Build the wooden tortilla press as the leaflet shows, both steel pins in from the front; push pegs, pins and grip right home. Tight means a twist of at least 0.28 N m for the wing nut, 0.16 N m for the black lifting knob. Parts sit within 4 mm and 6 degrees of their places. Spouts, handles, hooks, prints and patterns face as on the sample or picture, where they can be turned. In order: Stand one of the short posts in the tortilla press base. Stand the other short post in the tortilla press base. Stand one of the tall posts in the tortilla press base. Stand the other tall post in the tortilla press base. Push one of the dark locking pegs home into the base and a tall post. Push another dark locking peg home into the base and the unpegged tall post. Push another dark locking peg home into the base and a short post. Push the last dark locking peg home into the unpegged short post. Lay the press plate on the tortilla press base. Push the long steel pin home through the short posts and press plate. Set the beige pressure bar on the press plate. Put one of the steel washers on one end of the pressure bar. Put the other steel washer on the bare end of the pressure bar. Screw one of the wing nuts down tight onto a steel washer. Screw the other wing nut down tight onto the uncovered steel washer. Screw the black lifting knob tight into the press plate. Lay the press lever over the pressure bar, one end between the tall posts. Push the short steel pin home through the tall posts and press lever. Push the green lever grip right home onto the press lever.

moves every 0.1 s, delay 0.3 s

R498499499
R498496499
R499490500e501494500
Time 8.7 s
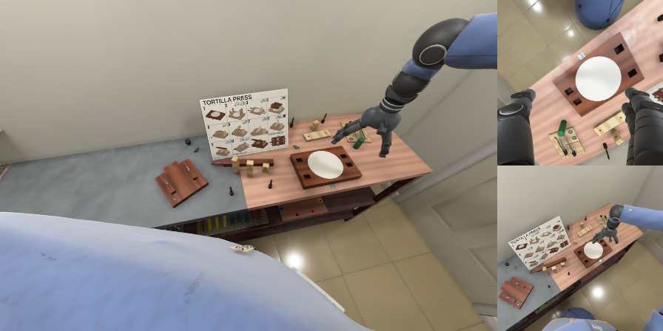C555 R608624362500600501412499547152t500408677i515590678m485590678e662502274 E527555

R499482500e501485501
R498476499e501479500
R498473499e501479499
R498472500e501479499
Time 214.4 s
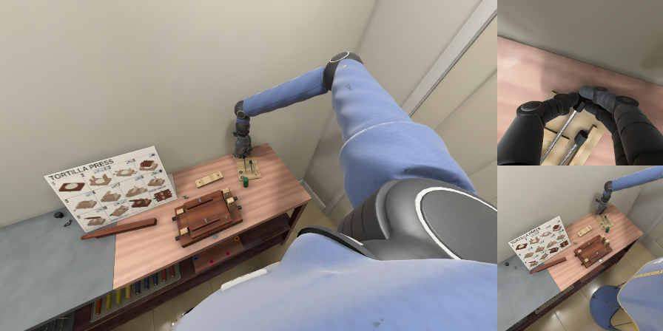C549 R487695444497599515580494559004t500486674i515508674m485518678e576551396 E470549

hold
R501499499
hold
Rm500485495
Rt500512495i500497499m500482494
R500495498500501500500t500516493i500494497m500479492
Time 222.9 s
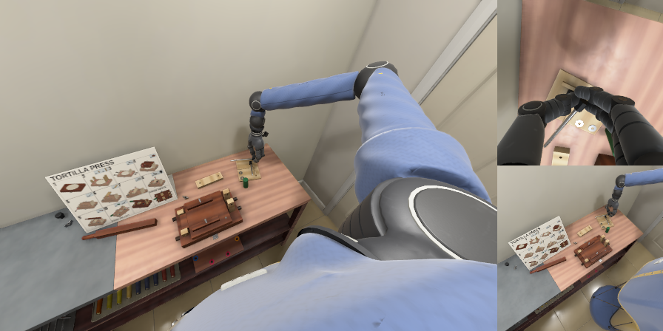C549 R506680425498600501554502416000t500488674i515500671m485518678e600555387 E470549

R481473453499510501500
R481476452499510502500
R481480451498510502500
R480484450498511501500
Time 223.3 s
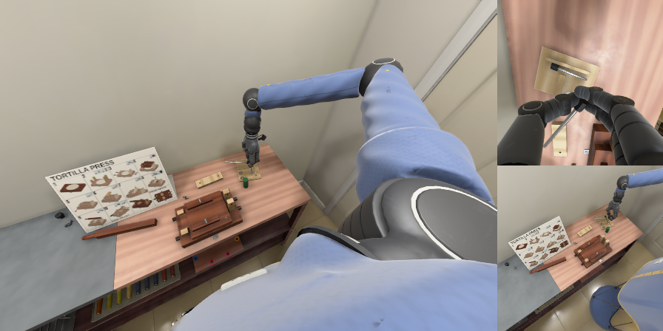C549 R498669405496600501540502408000t500488674i515500671m485518678e602553387 E470549

R479489448498511501500
R479494449498511501500
R479497448498511501500
R480498448499511502500t500520491m500469485
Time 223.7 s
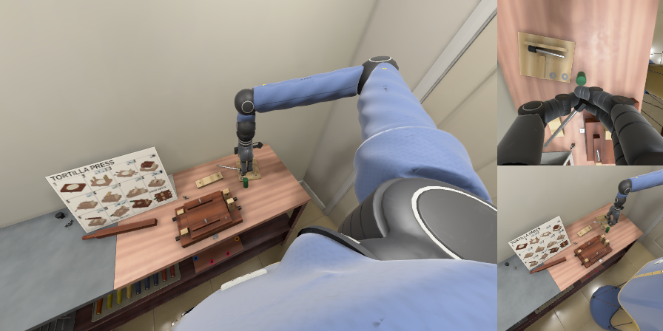C549 R489661384494600501525502403000t500488674i515500671m485518678e599552388 E470549

R480498448499511502500
R480498448498511501500
R480498448498511501500
R480499448498511502500t500521490i500493497m500468484e446456512
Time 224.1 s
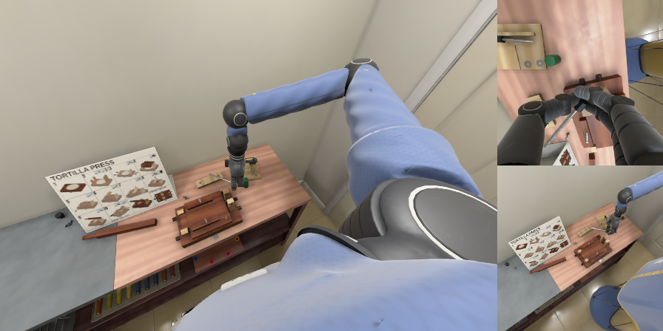C549 R480660362492600501508501400000t500488674i515500671m485518678e588555393 E470549

R480501448498511502500e442456510
R478502445498513502500e437478508
R479506446498512501500
R481510450498511501500
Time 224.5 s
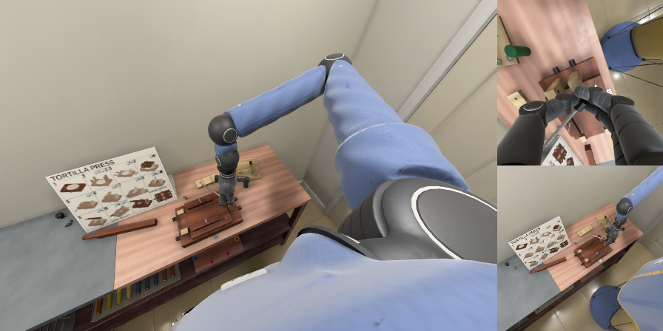C549 R471661341490599500492499400000t500488675i515499671m485518678e568553398 E470549

R482514451498510502500
R482517453498510502500i500493497m500467484
R482519453498510501500e440525489
R481520452499510501500
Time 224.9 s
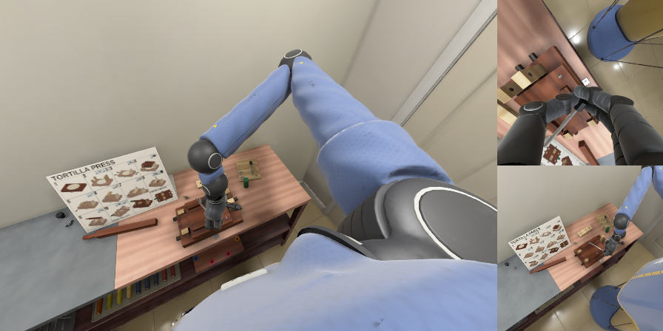C549 R462665317488599500473497404000t500488675i515499672m485518678e537550400 E470549

R480520452499510502500
R481520453499510502500
R483520456498510502500e447522473
R484518462498508502500e449500474
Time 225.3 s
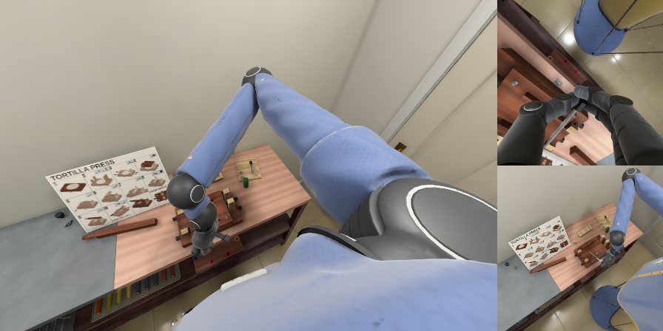C549 R454673296486599499459494409000t500488675i515498672m485518678e506561395 E470549

R488517472499506501500e456487479
R491517487499504500500e479491488
R494514497i500493496m500466483e500500500
R498506501e509504504
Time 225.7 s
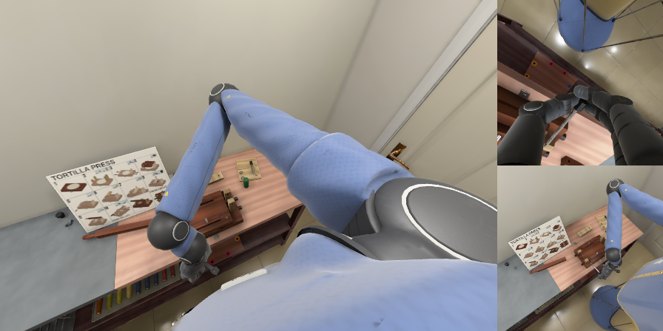C549 R446683279484599499447490416000t500488675i515498672m485518678e478569383 E470549

hold
R500499499
hold
R498500498501500501500
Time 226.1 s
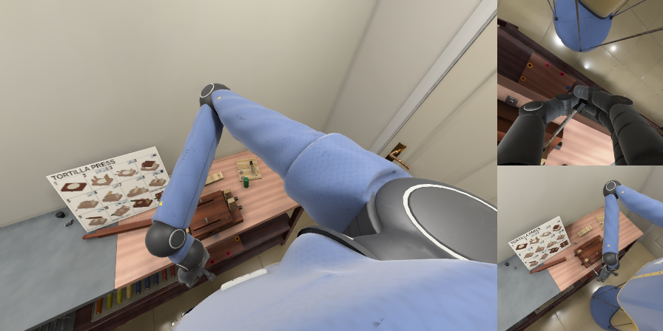C549 R444688277484599499445490417000t500488675i515498672m485518678e471568379 E470549

R496502499502501501500
R496502499502501501500
R497501499
hold
